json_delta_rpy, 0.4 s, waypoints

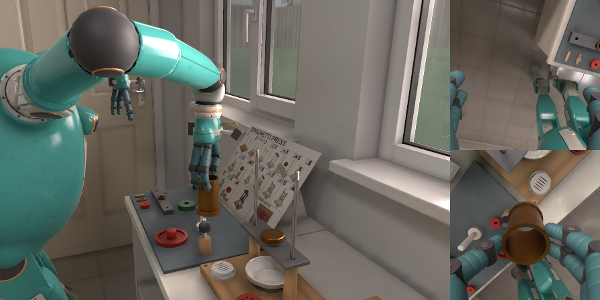R 325 -404 231, 0 1 -100, -82 -58 0, 41, tips 0 -30 145, 12 29 147, -12 28 147. L 358 234 288, 0 -1 -100, 0 -100 1, 126, tips 0 75 145, 12 -74 147, -12 -74 147. Base. Camera -101 -1084 521, 55 79 -27, 82 -57 1

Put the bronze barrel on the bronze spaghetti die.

{"right": {"position": {"x": 11.0, "y": -125.1, "z": 5.1}, "rotation": {"roll": -0.3, "pitch": 0.4, "yaw": -1.3}, "grip": 0.21, "thumb": {"thumb_x": 0.0, "thumb_y": 21.3, "thumb_z": -6.9}, "index": {"index_x": 0.0, "index_y": -16.9, "index_z": -4.8}, "middle": {"middle_x": 0.0, "middle_y": -17.4, "middle_z": -4.3}}, "left": {"position": {"x": 0.1, "y": 0.2, "z": -0.1}}, "base": {"forward": 0.1, "left": -0.1, "turn_left": 0.0}}
